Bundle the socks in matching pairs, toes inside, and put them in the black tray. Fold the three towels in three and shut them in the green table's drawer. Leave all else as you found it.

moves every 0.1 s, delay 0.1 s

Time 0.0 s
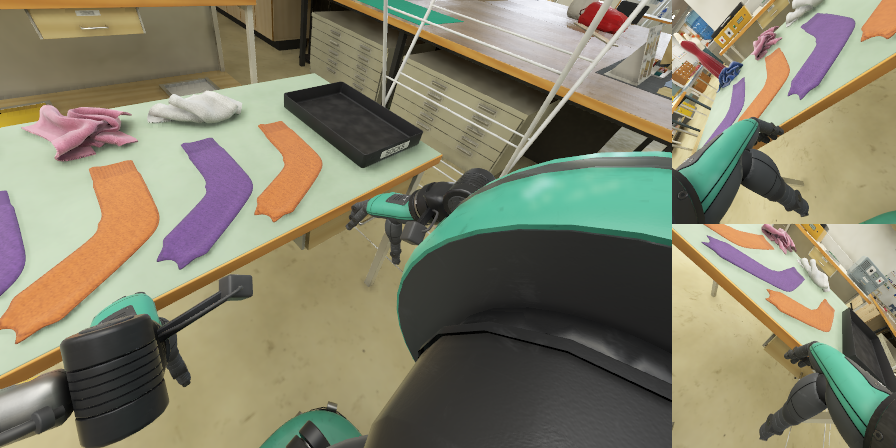C548 R534609336500600501428500570096t515488623i521606624m504606625r487607622l472604602e612554261 L454608281500600501571500430096t515512623i521394624m504394625r487393622l472396602e400551217 E453541

hold
E510499
E534495
E568491
E601486
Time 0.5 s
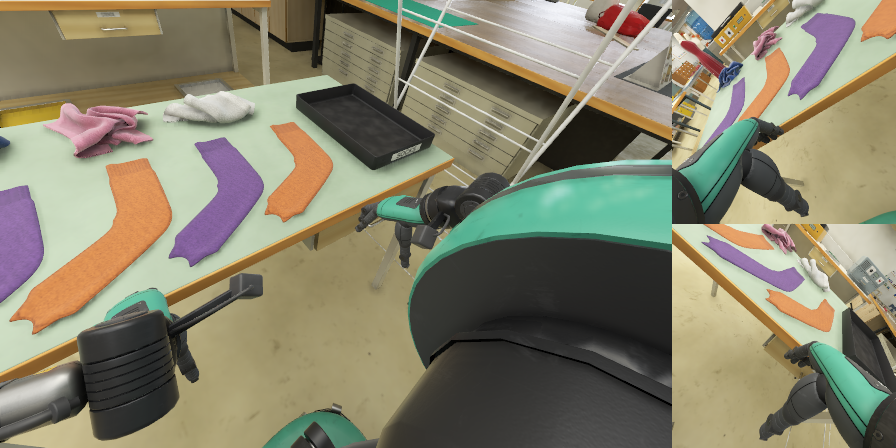C548 R545609331500600501436500577096t515488623i521606624m504606625r487607622l472604602e615554248 L460608286500600501563500423096t515512623i521394624m504394625r487393622l472396602e400551228 E460540

E624483
E630482
E618484
E590488
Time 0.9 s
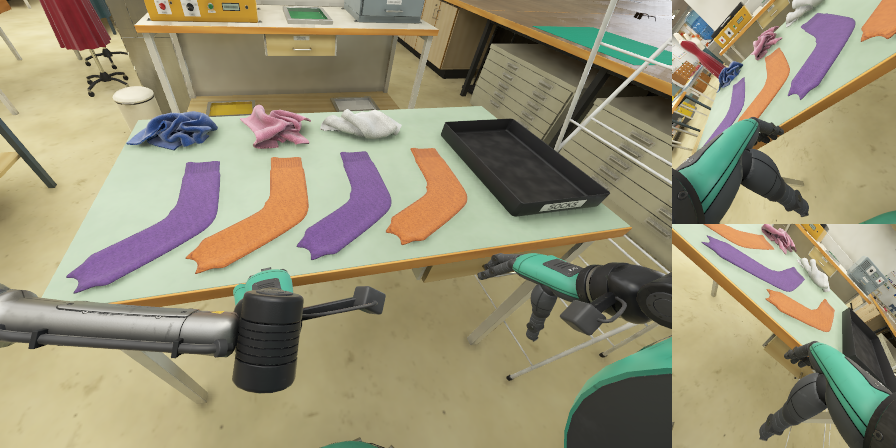C547 R591610295501600500482500598096t515488623i521606624m504606625r487607622l472604602e611554188 L495609297501600500518500402096t515512623i521394624m504394625r487393622l472396602e413552275 E489536

E554493
hold
hold
hold
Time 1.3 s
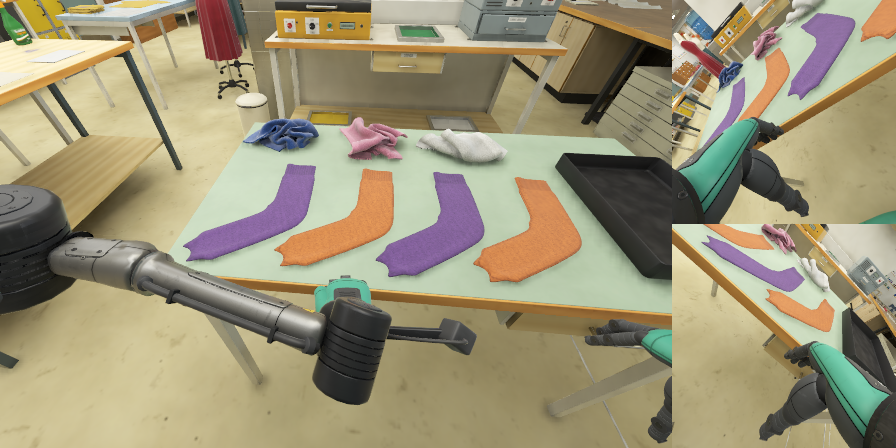C545 R602610277501600500500500600096t515488623i521606624m504606625r487607622l472604602e602555169 L507609296501600500500500400096t515512623i521394624m504394625r487393622l472396602e424552290 E500534

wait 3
R500499500 L500499500
R500494500e496505499 L500494500e497509494
R500486500501500500500e494507498 L500486500e495514487
R500479500e494504498 L500479499501500500500e495510482
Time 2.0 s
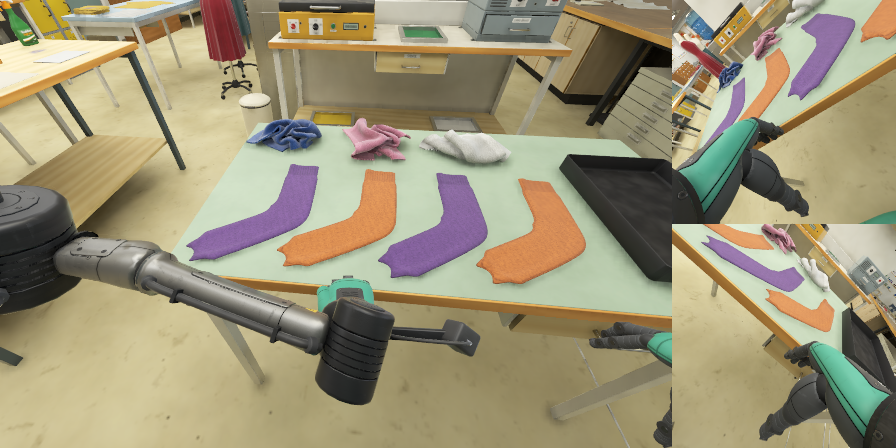C545 R602610277501600501500499600096t515488623i521606624m504606625r487607622l472604602e601558168 L508609296501600500499500400096t515512623i521394624m504394625r487393622l472396602e423556288 E500534

R500474499e496499500 L500474499e497504481
R500473499e498495501 L500473499e498499481
R500475500e499492501 L499476500e498496483
R500477501e500490501 L500479500e499493485
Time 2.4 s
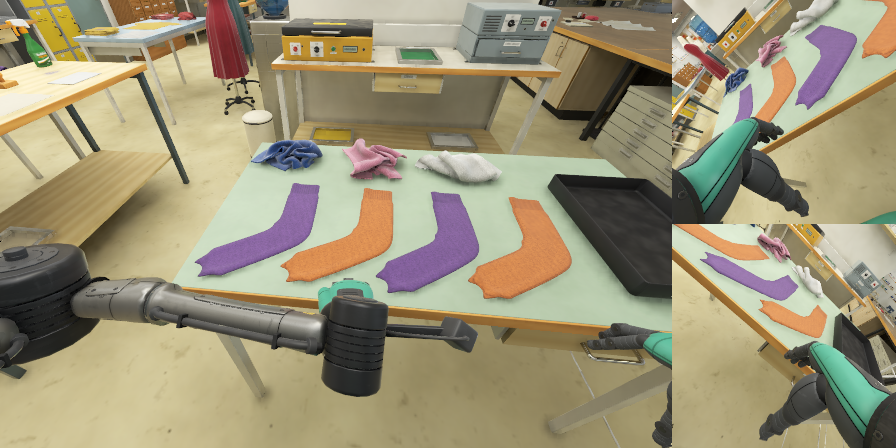C542 R602610282501600501500499600096t515488623i521606624m504606625r487607622l472604602e599567173 L508609301501600501499501400096t515512623i521394624m504394625r487393622l472396602e422567286 E500534

R500479500e500489501 L500480500e500492486
R500480500e499489501 L500480500e500491486
R500479500e499489502 L500479499e501491486
R500479500e499488502 L500480499e501491486
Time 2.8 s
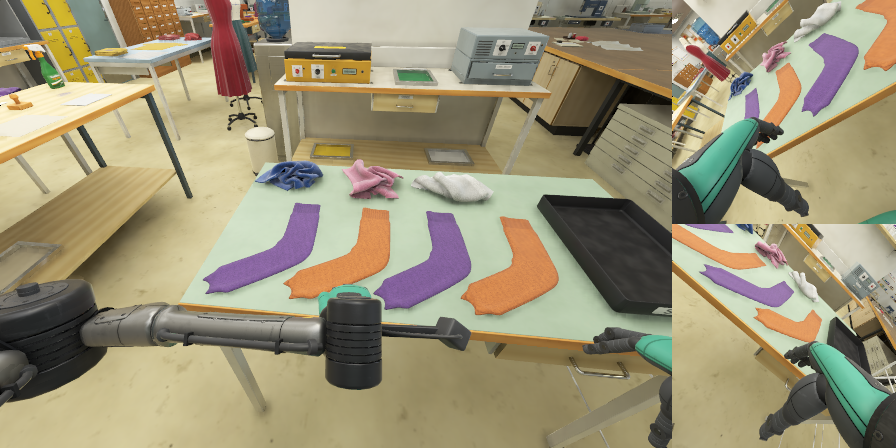C540 R602612286500600501501499600096t515488623i521606624m504606625r487607622l472604602e599573178 L508611306501600501499501400096t515512623i521394624m504394625r487393622l472396602e422574284 E500534

R500479500e499488502 L500480500e502493485
R500480500e498488502 L500481500e502494484
R499482500e497489502 L500482500e503496483
R500486500e496490502 L500486500499500500500e503498481
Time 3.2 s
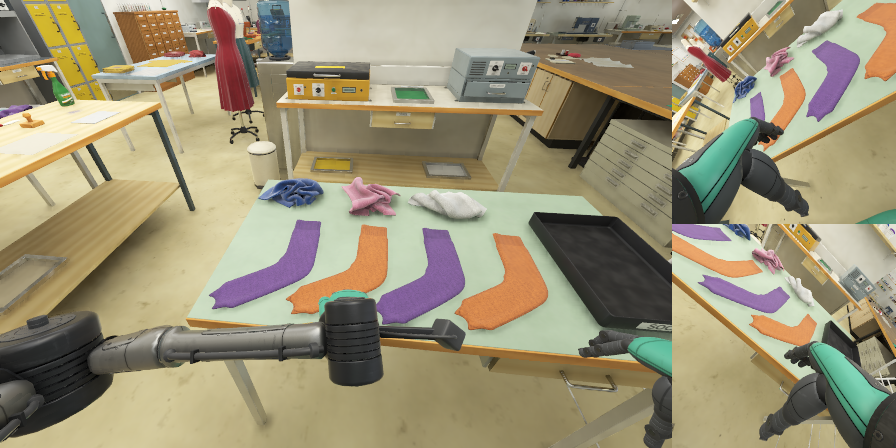C539 R602614289500600501500499600096t515488623i521606624m504606625r487607622l472604602e598578182 L508612309501600501499501400096t515512623i521394624m504394625r487393622l472396602e423582281 E500534

R500492500499500500500e495495502 L500493500e504506481
Re496500502 Le504509486
hold
hold
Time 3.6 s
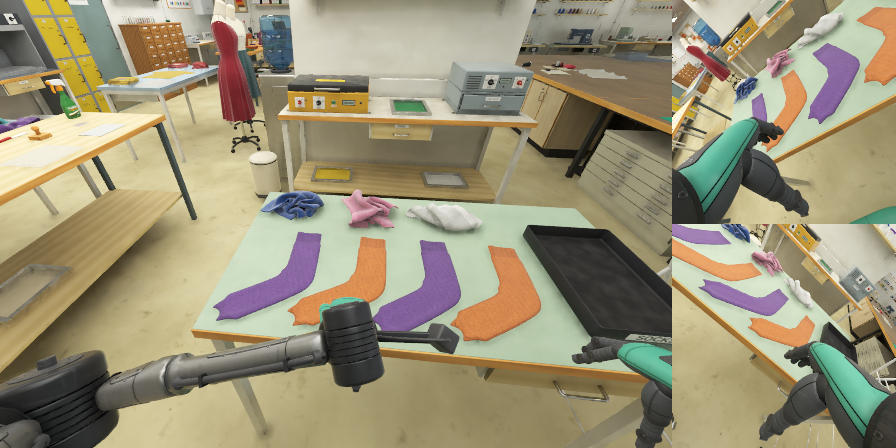C538 R602617291500600500501500600096t515488623i521606624m504606625r487607622l472604602e597583185 L508616311501600500499500400096t515512623i521394624m504394625r487393622l472396602e425589278 E500534

hold
hold
E500510
E500534
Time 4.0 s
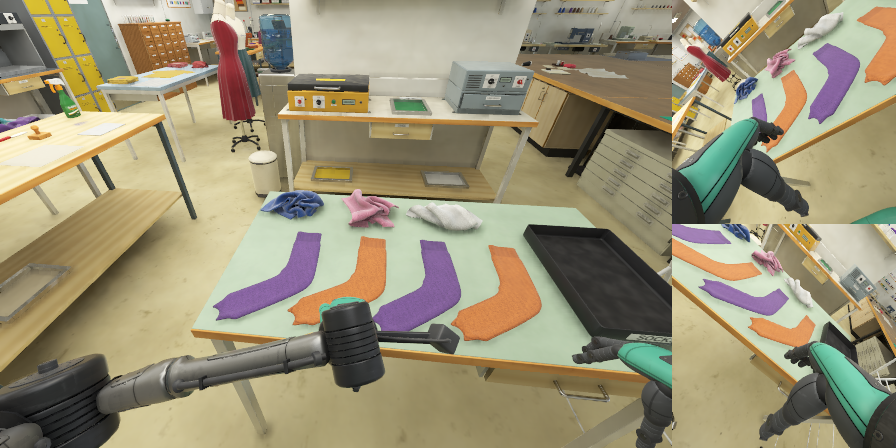C538 R602616291500600500501500600096t515488623i521606624m504606625r487607622l472604602e597583184 L508615311501600500499500400096t515512623i521394624m504394625r487393622l472396602e425589278 E500534

E500561
E500577
E500570
hold
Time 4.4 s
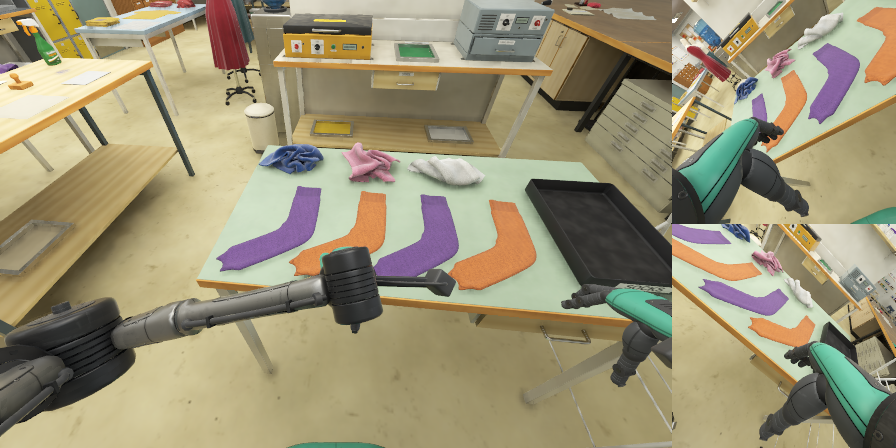C549 R602612293500600500500500600096t515488623i521606624m504606625r487607622l472604602e597579186 L508611312501600500499500400096t515512623i521394624m504394625r487393622l472396602e425585279 E500545

hold
hold
hold
hold
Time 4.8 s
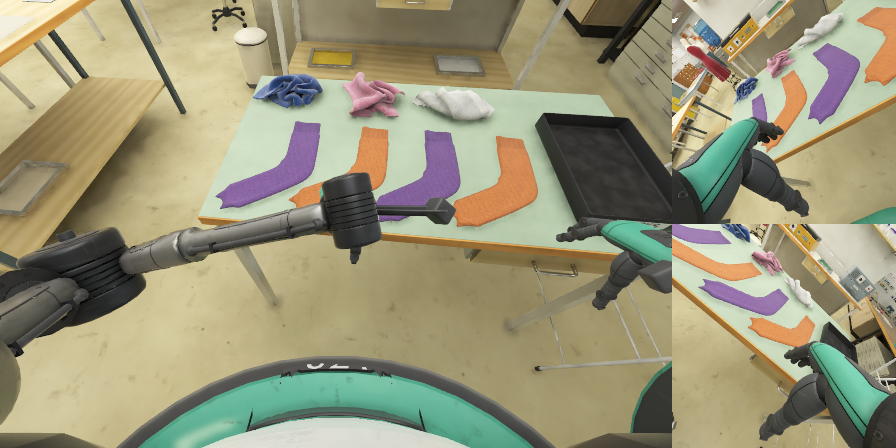C558 R602609295500600500500500600096t515488623i521606624m504606625r487607622l472604602e597575188 L508608314501600500500500400096t515512623i521394624m504394625r487393622l472396602e424581281 E500554

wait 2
B501500500
B505501500
B512502500
B520503500
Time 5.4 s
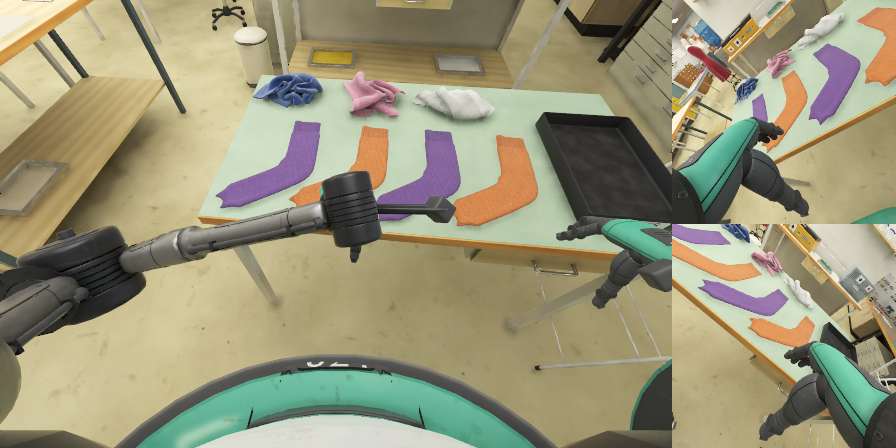C557 R602608295500600501500499600096t515488623i521606624m504606625r487607622l472604602e597575189 L508607315500600500500500400096t515512623i521394624m504394625r487393622l472396602e424581282 E500554

B527504500
L500501503 B533506501
B538507501
B542507500
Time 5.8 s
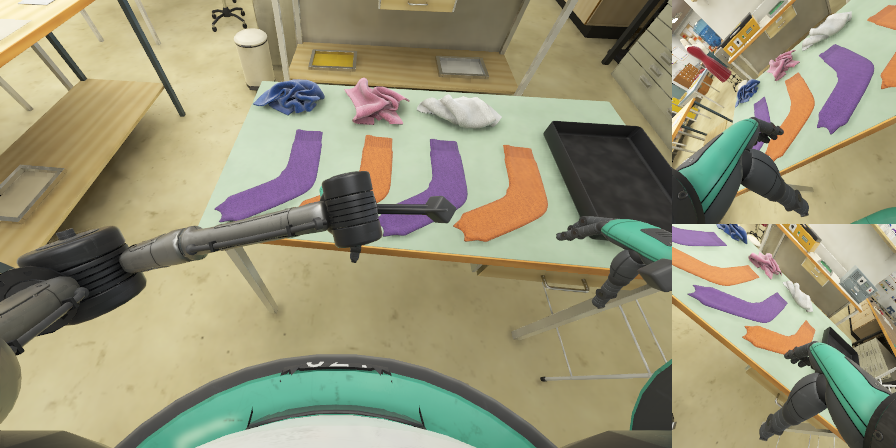C558 R602609295500600500500500600096t515488623i521606624m504606625r487607622l472604602e597575188 L508607314500600500500500400096t515512623i521394624m504394625r487393622l472396602e424581281 E500554

B545507500
B546508501
B547508501
B545507500
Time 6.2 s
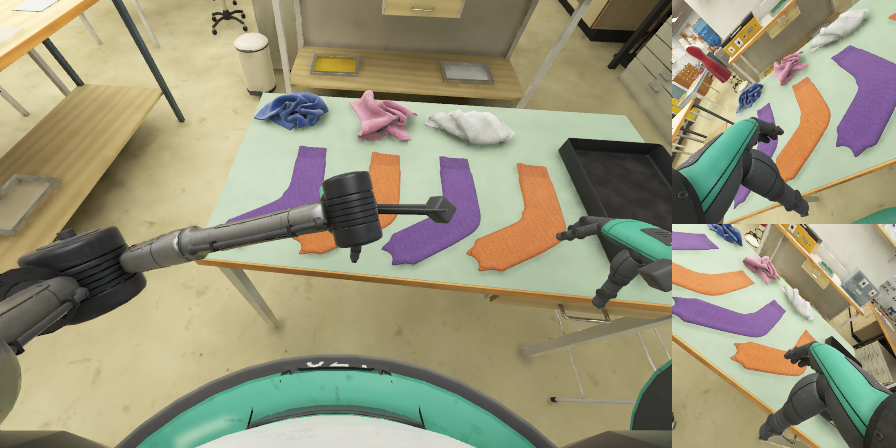C558 R602609295500600500500500600096t515488623i521606624m504606625r487607622l472604602e597575188 L508608314501600500500500400096t515512623i521394624m504394625r487393622l472396602e424581281 E500554

B543507500
B538506500
B534505500
B527504501
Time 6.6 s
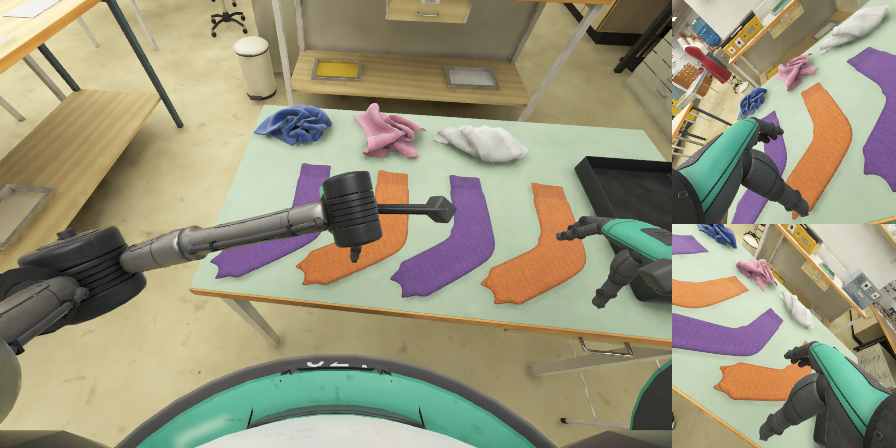C558 R602608294500600500500500600096t515488623i521606624m504606625r487607622l472604602e597575187 L508608314501600500500500400096t515512623i521394624m504394625r487393622l472396602e425581280 E500554

B521504501
B513502500
hold
hold
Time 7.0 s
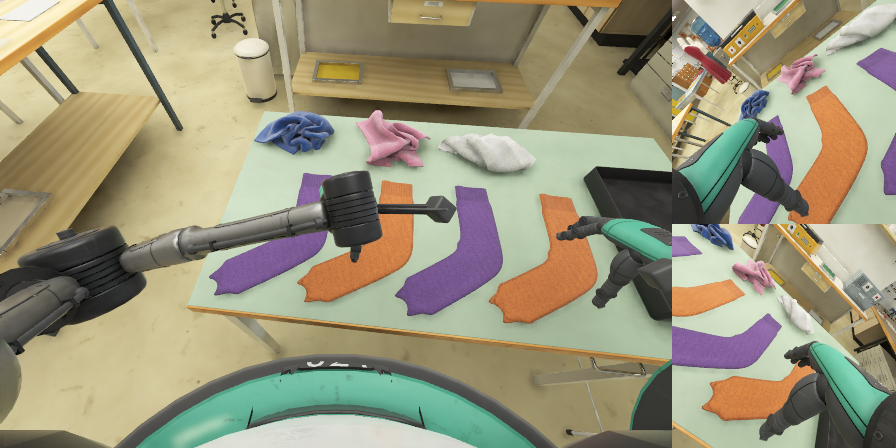C558 R602608294501600500500500600096t515488623i521606624m504606625r487607622l472604602e598575187 L508608314501600500500500400096t515512623i521394624m504394625r487393622l472396602e425581280 E500554

hold
R492499505t500505501i500495501m500494500r500495500l500496502 L494499497500502500500t500495501i500505501m500506500r500506500l500504502
R483500513t500511501i500489501m500489500r500489500l500492504 L488500497500505500500t500489501i500511501m500511500r500511500l500508504
R475499519t500511501i500488501m500488500r500488500 L482501496500507500500t500489501i500512501m500512500r500512500l500508504
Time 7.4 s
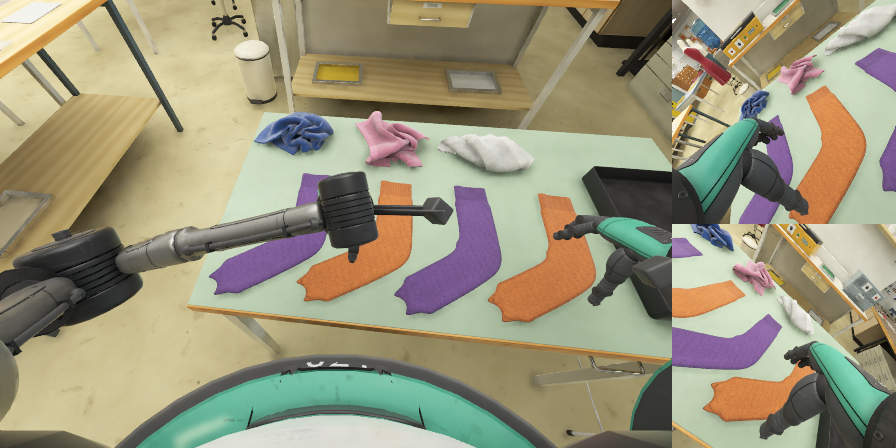C558 R599609297500600500500500600092t515493624i521599625m504601625r488601622l472600604e598576190 L505607313500600500496500400092t515507624i521400625m504400625r488399622l472400604e421581280 E500554

R470499522500499500500t500513500i500488500m500488500r500488500l500495502 L479500494500508500500t500487500i500512500m500512500r500512500
R466499524t500512500i500489500m500488500r500488500l501494503 L476500492500509500500t500488500i500511500m500512500r500512500l501506503
R463500526500499500500t500512500i500489500m500488500r500488500l501490503 L475500492500510500500t500488500i500511500m500512500r500512500l501510503
R461500528t500506500i500498500m500498500r500494500l500490502 L474501492499511500500t500494500i500502500m500502500r500506500l500510502
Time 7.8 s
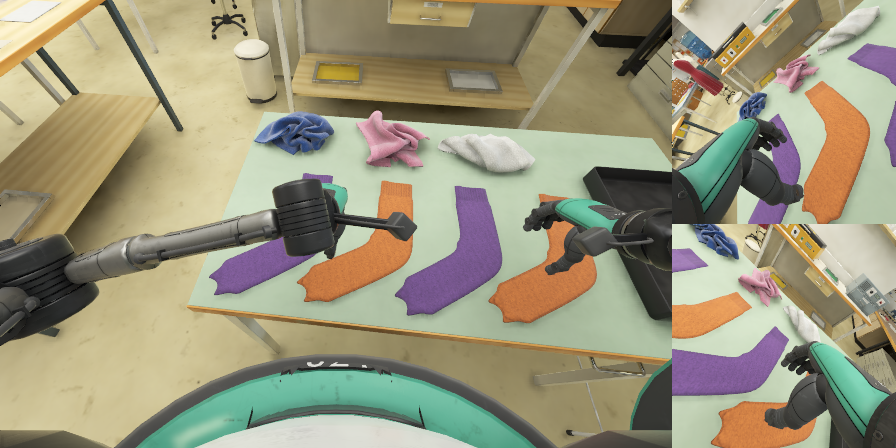C558 R585609307500600500499500600061t515509624i521584626m504585625r488585622l473591608e605578203 L496608311500600501483501401061t515491624i521416626m504415625r488415622l473409608e408578275 E500554

R460500528t501518498i500492499m500496499r500496500l500491501 L474501493499511500500t501482498i500508499m500504499r500504500l500508501
R460499528501499500500t500502500i500497500m500497500r500498500l500496500 L475501494500511500500t500498500i500503500m500503500l500503500
R460499527t500510499i500492499m500494499 L476502494500511500500t500490499i500508500m500506500l500502500
R461499527t499494500i500501500m500498500 L476501494500511500500t499506500i500499500m500502500l500501500
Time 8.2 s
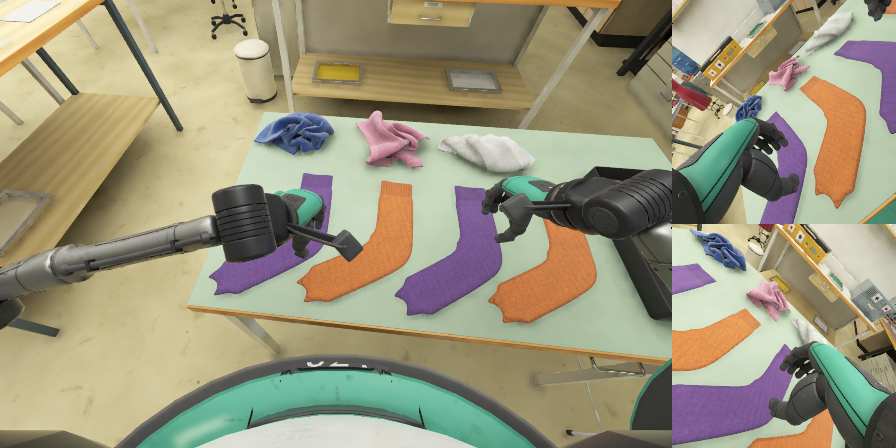C558 R568609319501600500498500600047t515518624i521578625m504580625r488581622l473583609e608581222 L486608308500600500468500405047t516482624i521421625m504420625r488419622l473417609e394571266 E500554

R460500527500499501500t500495500 L477501494500511499500t499505500
R459500527m500501501 L477502494500511499500m500499500
R459500526501499500500 L477503495499510500500
R459500526501499500500 L478503496499511500500
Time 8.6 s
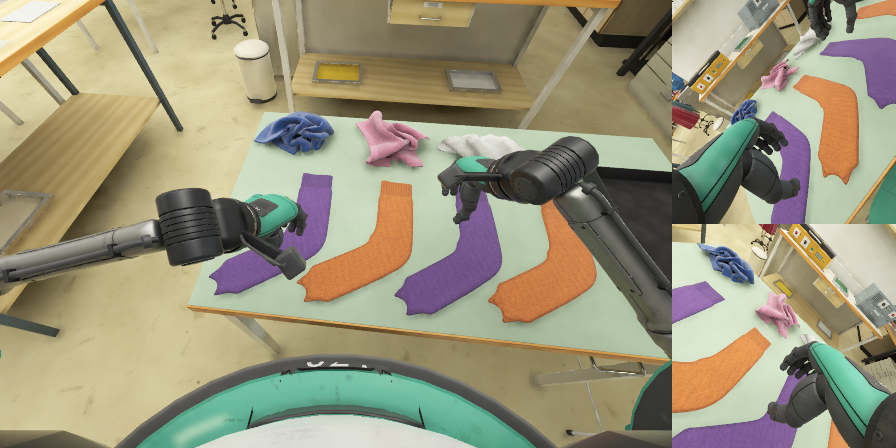C558 R552609330501600500497500600052t515513624i521580625m504580625r488581622l473583609e600588241 L476609305500600500453500412052t515487624i521420625m504420625r488419622l473417609e383562257 E500554

R459500526 L479503497500511500500
R459500526 L479502497500511500500
R459501525 L479503497500511500500
R459501525 L479503498500511499500
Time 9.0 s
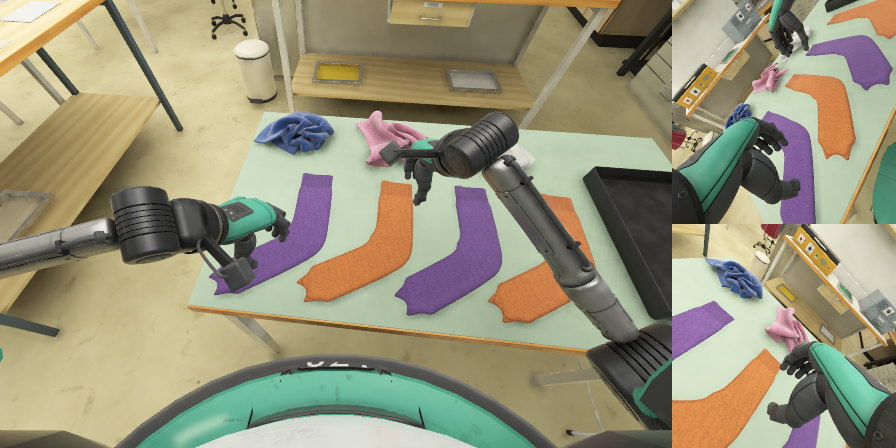C558 R534609341500600500496500600052t515513624i521580625m504580626r488581622l473583609e587592256 L468610304500600500439500421052t515487624i521420625m504420625r488419622l473417609e376551249 E500554

R459502525 L480504498500510499500
R459503525 L481504499500510500500
R459505525 L482505500500511500500
R459506524 L482505501500511500500
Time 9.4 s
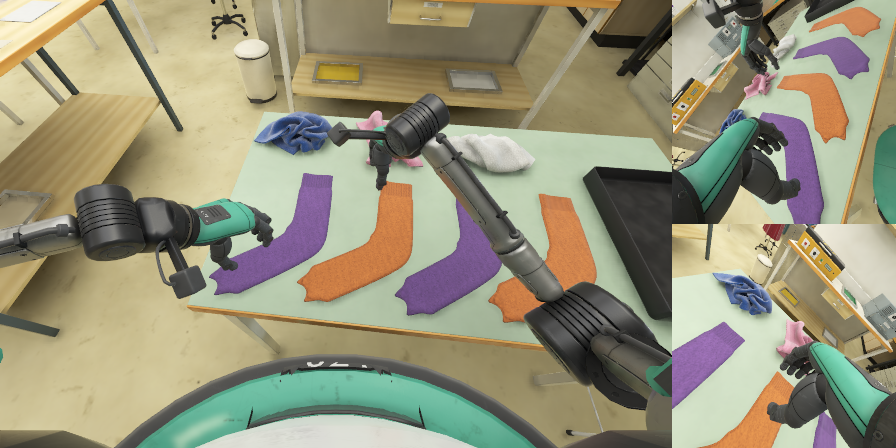C558 R517611352501600499496501600052t515513624i521580625m504580626r488581622l473583609e572592268 L460612304500600501428501431052t515487624i521420625m504420625r488419622l473417609e373543242 E500554

R458507524e471490524 L482506501500511500500
R458508523e480481529 L481511502500510500500
R460511523e481479527 L481518502500510500500
R464517521501500501500e475485518 L483524501500509500500
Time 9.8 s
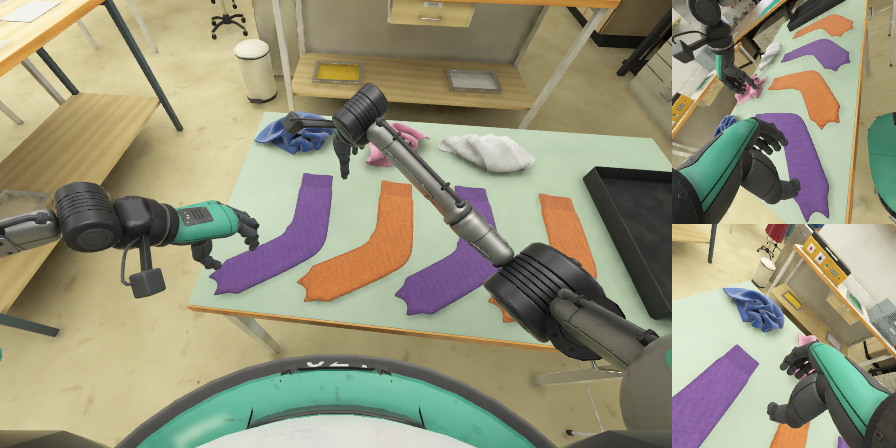C558 R500614361501600500496500600052t515513624i521580625m504580626r488581622l473583609e561585280 L452617304500600501418501443052t515487624i521420625m504420625r488419622l473417609e372540240 E500554

R467524518e471492510 L485527501500508500500
R474531512 L488527500500507500500
R483534508 L490524501500506500500
R490532504 L493520501500504500500
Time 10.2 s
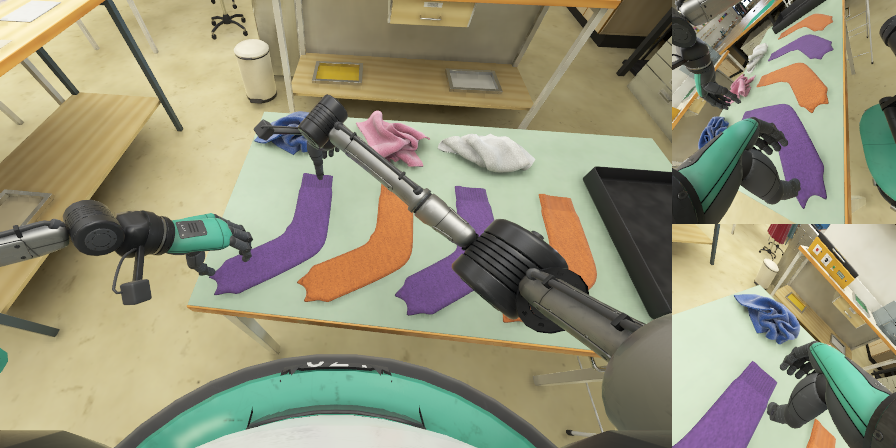C558 R489625367501600500496500600052t515513624i521580625m504580626r488581622l473583609e551583282 L447628305501600500413501452052t515487624i521420625m504420625r488419622l473417609e372543240 E500554

R494526503 L494516500500503500500
R497516501 L497509500500502500500
hold
hold
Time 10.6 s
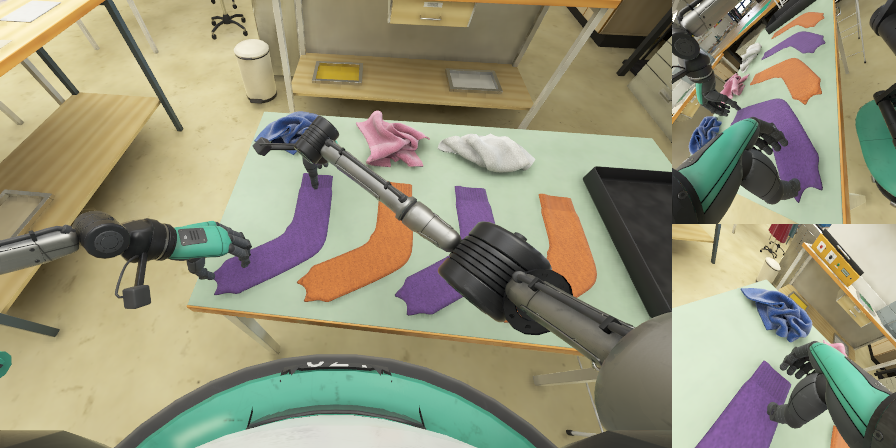C558 R487633368500600500496500600052t515513624i521580625m504580626r488581622l473583609e548583282 L445633305501600500411501454052t515487624i521420625m504420625r488419622l473417609e373545241 E500554

hold
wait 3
R501499500
hold
hold
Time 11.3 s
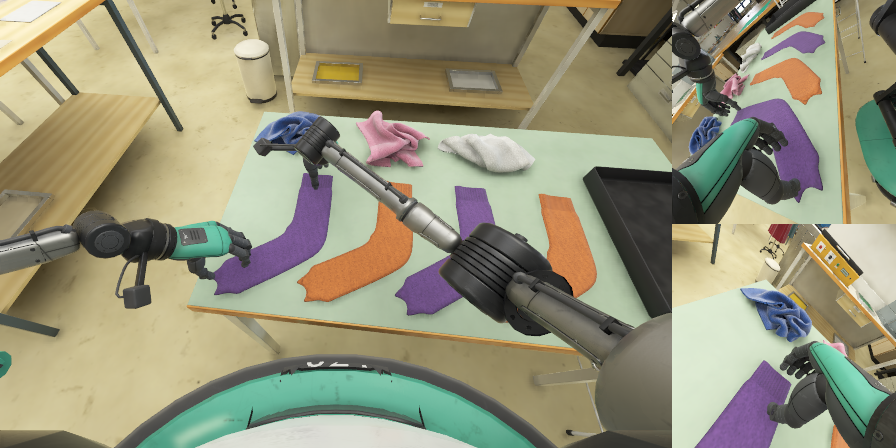C558 R487632368500600500496500600052t515513624i521580625m504580626r488581622l473583609e548583282 L445633305501600500411501454052t515487624i521420625m504420625r488419622l473417609e373545241 E500554

R500500500
hold
R499501500 L500501500
R499502499 L501502500
R498505499 L503505501
R498507498 L504507502500500501500
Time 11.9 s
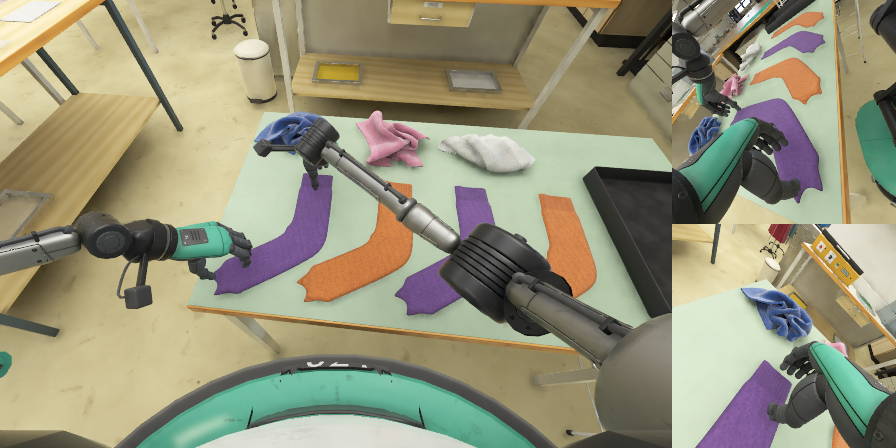C558 R487633368500600500496500600052t515513624i521580625m504580626r488581622l473583609e548583282 L445633305501600500411501454052t515487624i521420625m504420625r488419622l473417609e373545241 E500554

R498509498 L504509502
R499510499 L503510501
R499510499 L501510500
R499510499e501498502 L500510500
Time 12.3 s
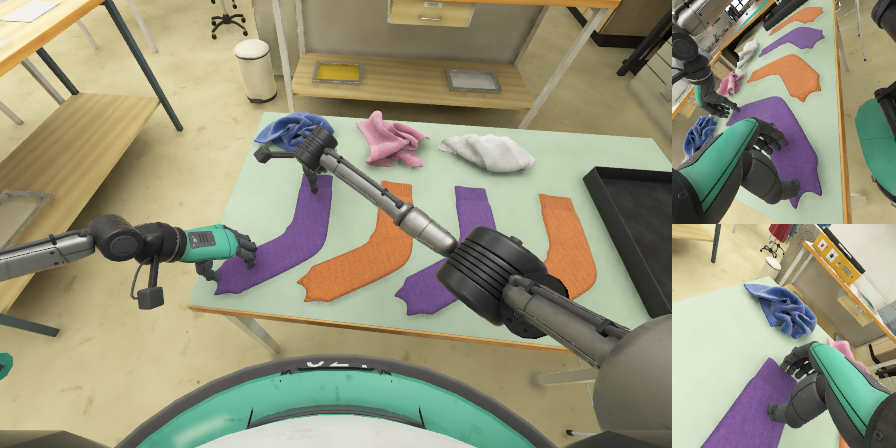C558 R486638367500600500496500600052t515513624i521580625m504580626r488581622l473583609e546584281 L447638306500600500411500454052t515487624i521420625m504420625r488419622l473417609e374549243 E500554

R499509500e502496504 L500509500
R501507501e503496504 L500507500
R501504500e502498502 L500504500
hold
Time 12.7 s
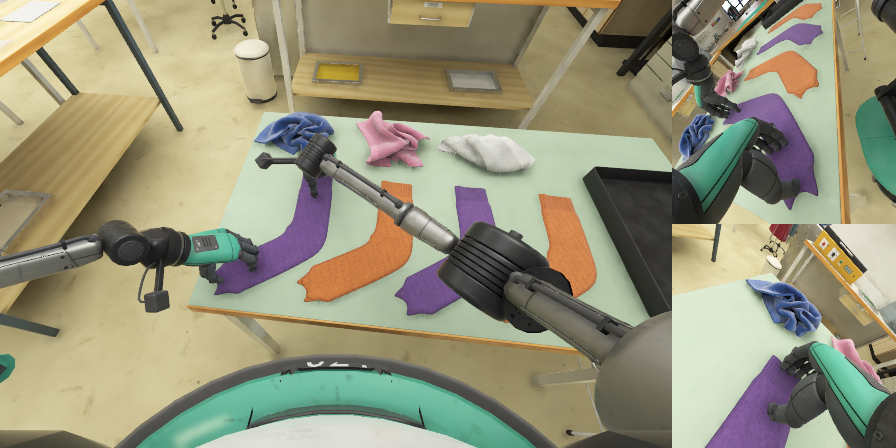C558 R486641367500600500496500600052t515513624i521580625m504580625r488581622l473583609e547583282 L447640306500600501411500454052t515487624i521420625m504420625r488419622l473417609e374550244 E500554

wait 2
R500501500 Lm500499501
Rt500503500i500497500m500497500r500497500l500497500 Lt500497501i500502501m500502501r500503500l500502500
R500502500t500505500i500495500m500495500r500495500l500495500 L500502500t500495500i500505500m500504500r500505500l500504500
R500503500t500505500m500495500r500495500l500495500 Lm500505500r500505500l500504500
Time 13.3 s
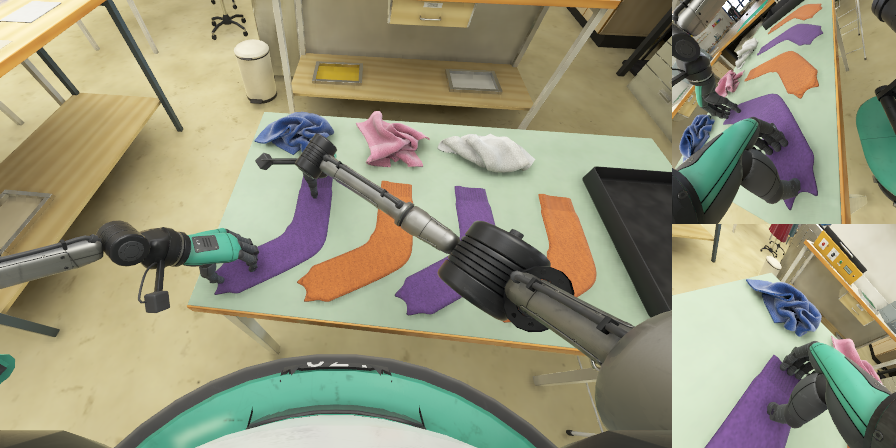C558 R486641367500600500496499600048t515515624i521578625m504578625r488579622l473580609e547583282 L447640306500600501411501454048t515485625i521422626m504422625r488421622l472419609e374550244 E500554

Rt500505500i500496500m500495500r500495500l500495500 Lt500495500i500505500m500505500r500505500l500504500
Ri500496500m500495500r500495500l500495500 Li500505500m500505500r500505500l500504500
Rt500504500i500496500m500495500r500495500l500495500 Lt500496500m500504500r500505500l500504500
Rt500504500i500496500m500495500r500495500l500495500 Lt500496500i500505500m500505500r500505500l500504500
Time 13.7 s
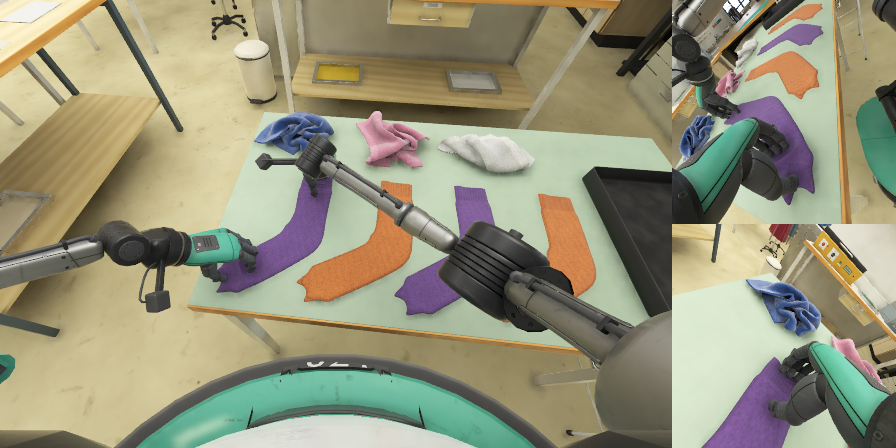C558 R486641368500600500496500600039t515518624i521573625m504572625r488572622l472574609e547583282 L447640306500600501411501454038t515480624i521426625m504427625r488428622l472425609e374550244 E500554

Ri500496500m500496500r500495500l500495500 Lt500495500i500505500m500504500r500505500l500505500
Rt500504500i500496500m500496500r500495500l500495500 Li500505500m500504500r500505500l500505500
Rt500505500i500496500m500496500r500495500l500495500 L499503499t500495500i500505500m500505500r500505500l500505500
Ri500496500m500496500r500495500l500495500 Lt500495500i500505500r500505500l500505500
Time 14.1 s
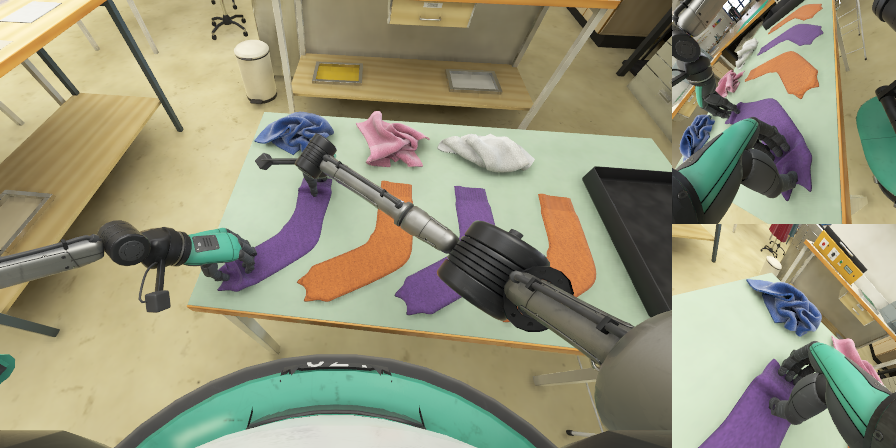C558 R485641367500600500496500600032t515521624i521568625m504567625r488566622l472567609e547583283 L447640306500600501411501454029t515475625i521431625m504432625r488434622l472431609e374550244 E500554

Rt500505500i500496500m500496500r500495500l500495500 Lt500495500i500505500m500504500r500505500l500505500
Rt500506500i500496500m500496500r500495500l500495500 Lt500495500i500505500m500505500r500505500l500505500
Ri500496500m500496500r500495500l500495500 Lt500495500i500506500r500505500l500506500
Rt500506500i500496501m500496501r500495500l500495500 Lt500495500i500506500m500505500r500505500l500506500
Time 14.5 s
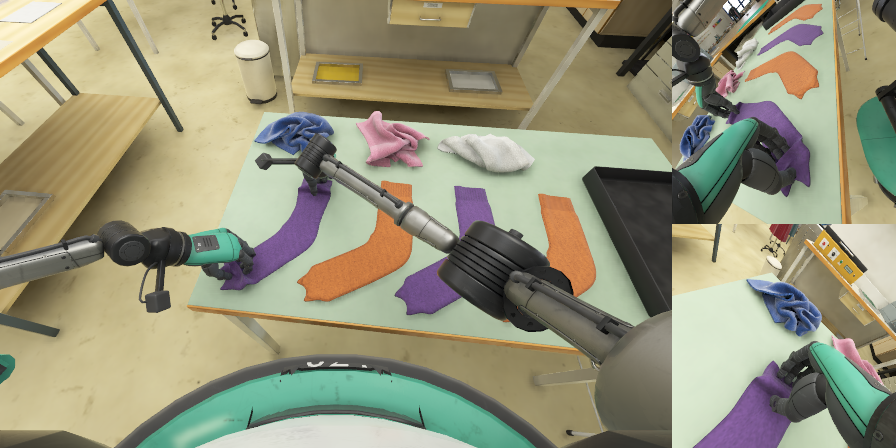C558 R485641367500600500496500600023t515524625i521563625m504562625r488560622l472561609e547583283 L447640306500600501411501454018t515470625i521436626m504437625r488440622l472437609e374550244 E500554

R501503501t500507499i500496500m500496500r500494500l500495500 Lt500495500i500506500m500505500r500505500l500506500
Rt499508500i500495500m500495500r500494500l500495500 Lt500495500i500507500m500505500r500505500l500506500
Rt499507500i500494500m500495500r500494500l501495500 Lt500494500i500507500m500505500r500505500l501506500
Rt499507500i500495500m500496500r500494500l501495500 Lt500494500i500502499m500505500r500506500l501506500
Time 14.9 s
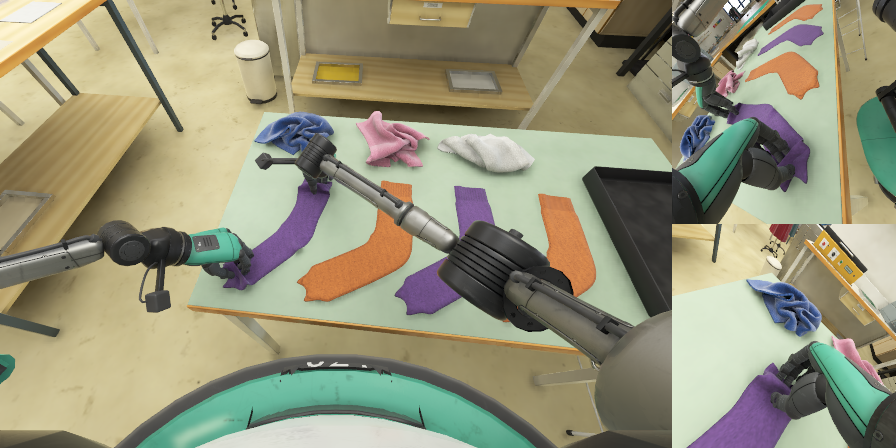C558 R485641367499600500496500600013t516529625i521558626m504556625r488553622l472555609e547583283 L447640307501600501411501454007t515464625i521441627m504443625r488446622l472445610e374550245 E500554

Ri500494500m500495500r500494500l500495500 Lt500494500m500505500r500506500l500506500
Rt499503499i500494500m500495500l500496500 Lt500493500m500506500r500505500
Ri500494499m500495500 Lt500493500m500506500
Ri500494498m500495500 Lt501493499m500501500
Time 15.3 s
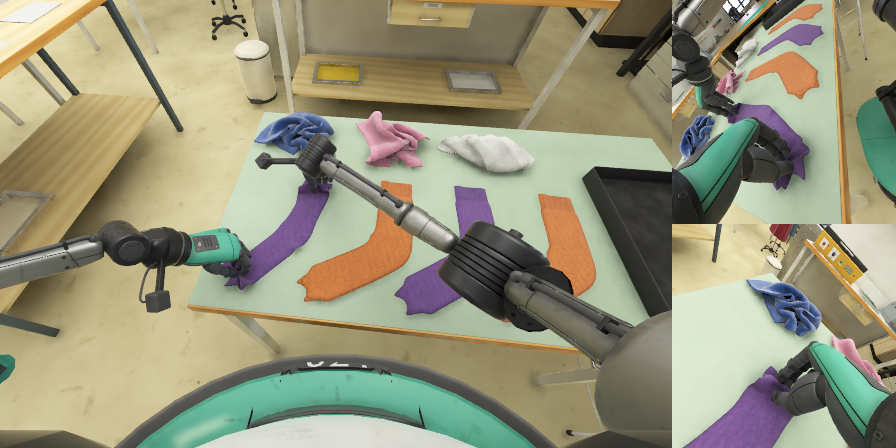C558 R485641367499600500496500600005t516530625i521551626m504550625r488547622l472550609e547583283 L447640306500600501411501454000t514459626i521441625m504447626r488453622l472451610e374550245 E500554

Rt500513497m500499499 Lt502482493i500510497m500507497r500499500l501499500
Rt502528490i499490495m500496497 Lt504466485i499518494m501511495r500500499l501500500
Rt504541481i498483492m501493495 Lt506457476i499523490m501515493
Rt505541479i498480490m501491495
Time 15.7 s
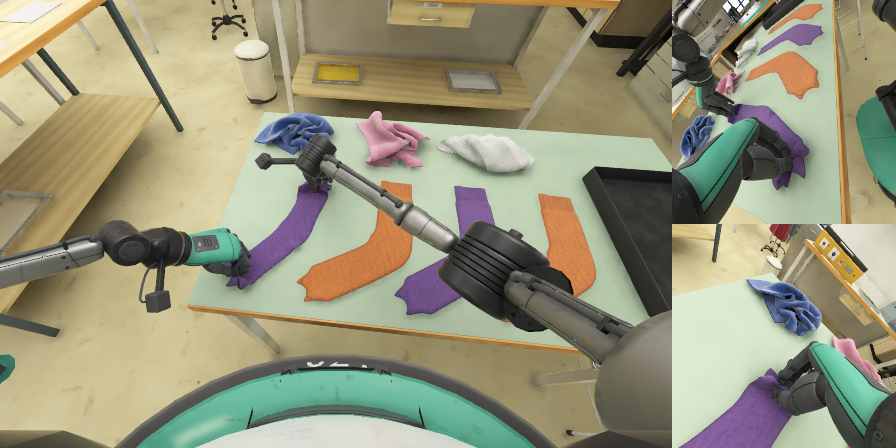C558 R485641367500600500496500600000t516535624i521549625m504549625r488547622l472549609e547583283 L447640307500600501411501454000t515456625i520443625m505448626r488453621l473450610e374550245 E500554

Rm501491495 Li499523490
Rt504540478i498479489m500490494
Rt504541478i498478489
Lt504458476
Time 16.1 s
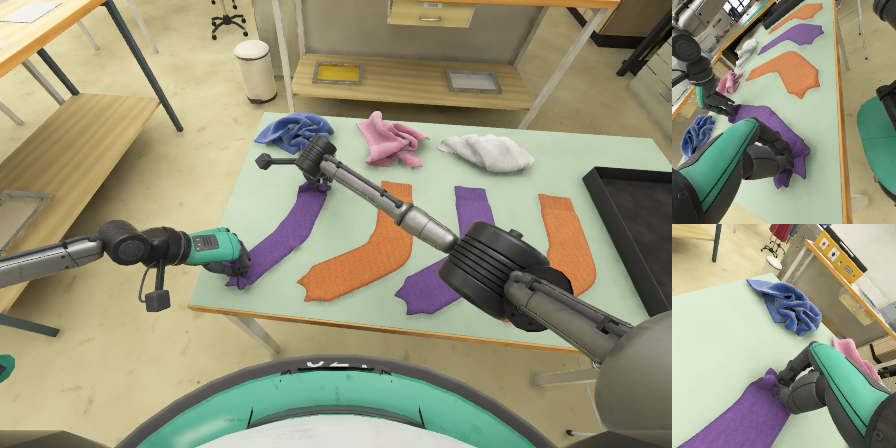C558 R485641367500600500496500600000t516536624i521549625m507550625r488547622l472549609e547583283 L447640307500600501411501454000t517456625i523444626m508447627r488453621l473451610e374550244 E500554

Rm498489494
hold
hold
hold
hold
hold
hold
hold
hold
hold
hold
Rt505541478
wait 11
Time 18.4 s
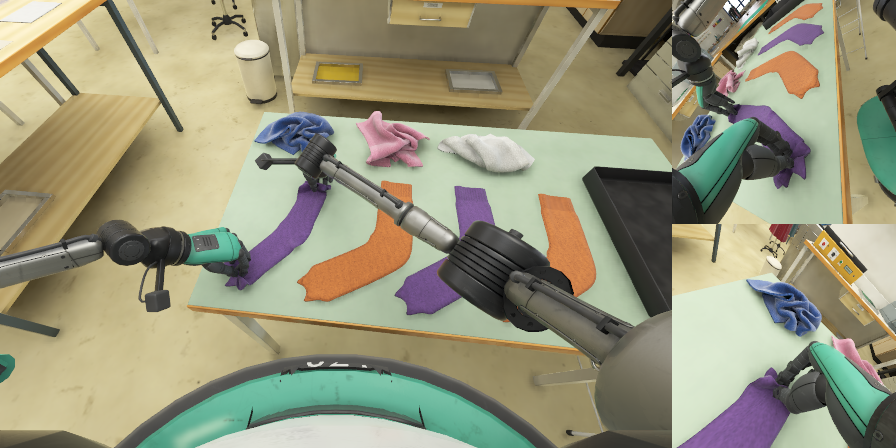C558 R485641367500600500496500600000t516536624i521549625m508550625r488547622l472549609e547583283 L447640307500600501411501454000t517456625i523444626m508447627r488453621l473451610e374550244 E500554

R501498499 L500499499
R501492498 L502493500
R500485497 L503486502
R499480495 L504480502
R499477494 L505476502
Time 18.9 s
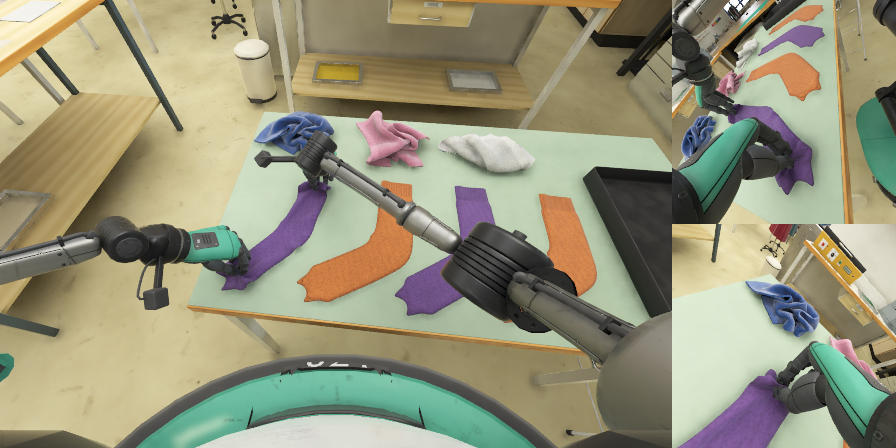C558 R486638366500600500496500600000t516536624i521549625m508550625r488547622l472549609e549583282 L448637306500600500411500454000t517456625i523444626m509447627r488453621l473451610e374549244 E500554

R500475494 L506475502
R501474495 L507474502
R501474495 L507474502
R501474495 L507474502
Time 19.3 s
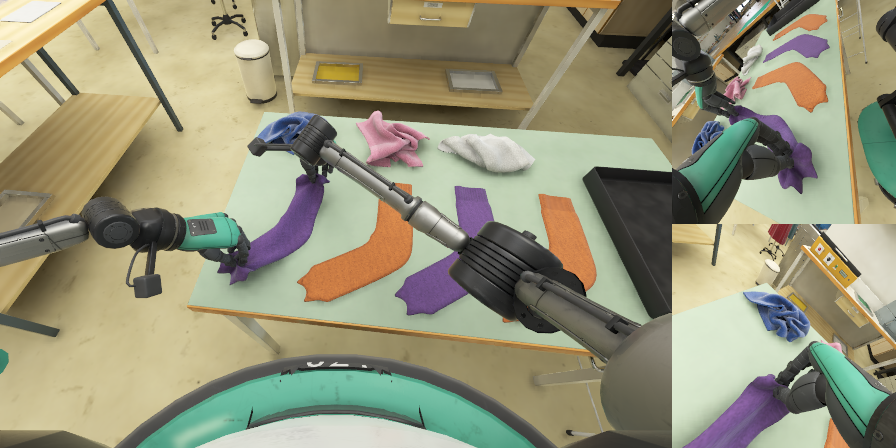C558 R486626364500600501496499600000t516536624i521549625m508550625r488547622l472549609e552583282 L450626308500600501411500454000t517456625i523444626m509447627r488453621l473451610e373545243 E500554

R502474495 L508474502
R504474496e507495506 L508475501
R505474496 L508475501
R504476496 L507477501
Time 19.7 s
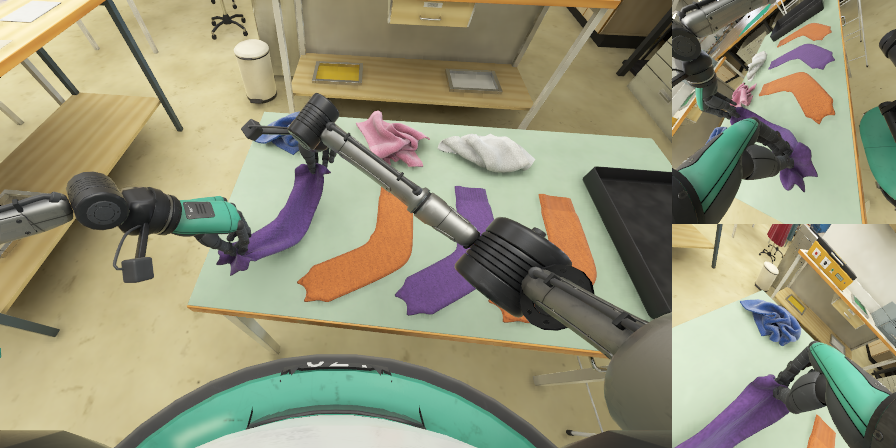C558 R487615362500600501496499600000t516536624i521549625m508550625r488547622l472549609e555581284 L453615308500600501411500454000t517456625i523444626m509447627r488453621l473451610e373543243 E500554

R504479496 L507479501
R504483497 L506483501
R503486498 L505486500
R501492499 L503492500
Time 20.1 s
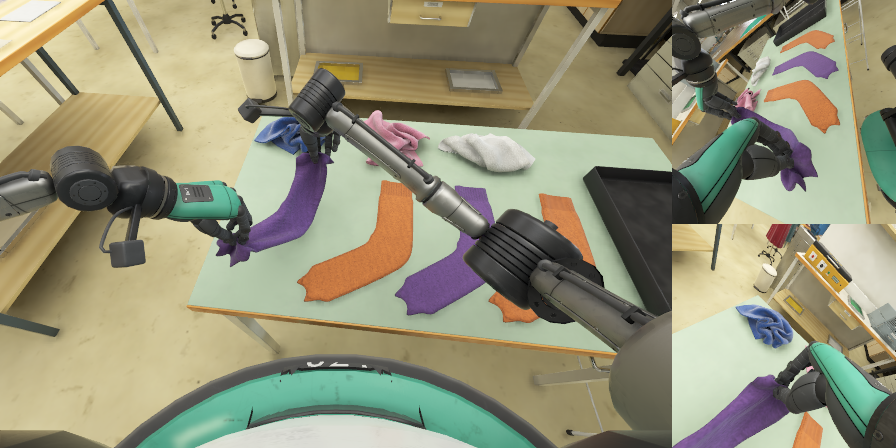C558 R489607360500600500496500600000t516536624i521549625m508550625r488547622l472549609e556580285 L456607308500600500411500454000t517456625i523444626m509447627r488453621l473451610e373542244 E500554

L501497500
R500500500
hold
hold
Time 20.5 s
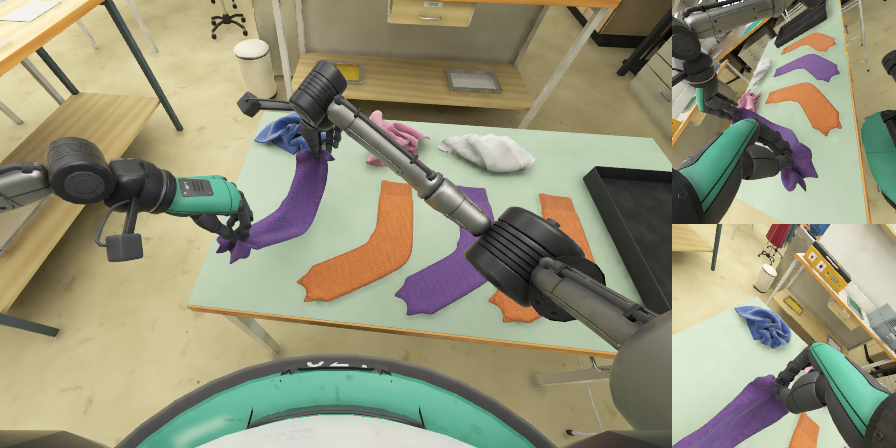C558 R489606360500600500496500600000t516536624i521549625m508550625r488547622l472549609e556580285 L456606308500600500411500454000t517456625i523444626m509447627r488453621l473451610e373542244 E500554

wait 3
R508500498 L508500499e502500507
R518500497 L517500498e504506512
R527500496 L526499497
R532500496 L532500494
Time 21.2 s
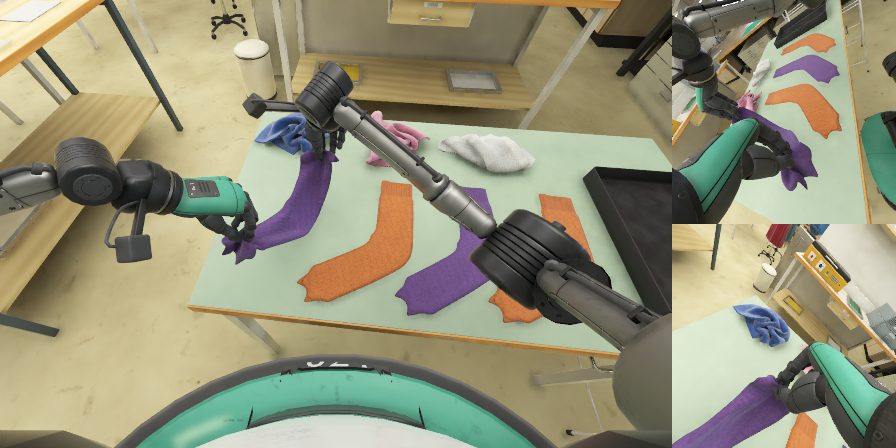C558 R494606360500600500496500600000t516536624i521549625m508550625r488547622l472549609e561581284 L461606308500600500411500454000t517456625i523444626m509447627r488453621l473451610e374545248 E500554

R536500494 L536500494
R539499494 L539500494
R541500493 L541500494500501500500
R542500494e534500487 L541499494
